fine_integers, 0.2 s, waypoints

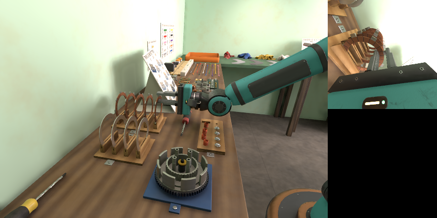R 797 83 118, 99 13 0, 0 0 100, 19. Camera 532 744 371, 32 -86 -39, -93 -36 1
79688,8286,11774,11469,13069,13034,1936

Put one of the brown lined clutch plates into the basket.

79387,8757,15832,11503,13135,13088,33
